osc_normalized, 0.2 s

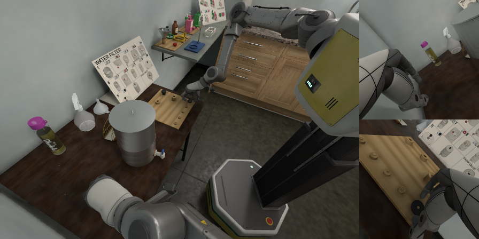R 497 -371 21, 1 0 -100, 100 -7 1, 26, tips 15 21 122, 17 80 124, 7 47 80, -11 44 72. L 781 280 223, 32 -19 -93, -80 46 -37, 16, tips 15 -28 134, 16 -74 135, 7 -46 80, -11 -44 71. Base. Camera 624 433 710, -6 -68 -73, -100 0 9

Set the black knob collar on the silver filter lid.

[0.000, 0.000, 0.000, 0.000, 0.000, 0.000, 0.63, 0.009, 0.028, -0.002, 0.008, -0.030, -0.001, 0.000, 0.000, 0.000, 0.000, 0.000, 0.000, 0.000, 0.000, 0.000, 0.000, 0.000, 0.000, 0.68, 0.000, 0.000, 0.000, 0.000, 0.000, 0.000, 0.000, 0.000, 0.000, 0.000, 0.000, 0.000, 0.000, 0.000, 0.000]
